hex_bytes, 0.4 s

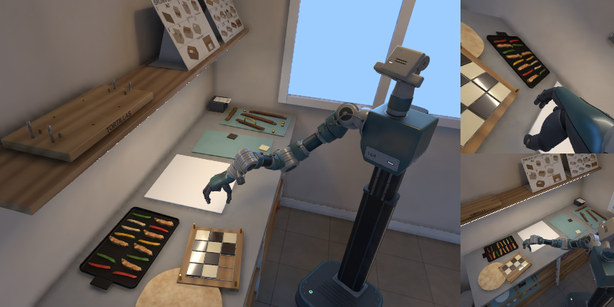R -18 884 1035, 0 100 -1, -100 0 5, 63, tips 15 8 124, 24 85 126, 7 86 126, -10 40 66, -22 39 60. Base. Camera 1009, 2 53 84, 100 -3 0

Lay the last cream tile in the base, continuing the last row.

7FE7FE7FF8008008005898008008008008008008008008008008008008008008003FD803552
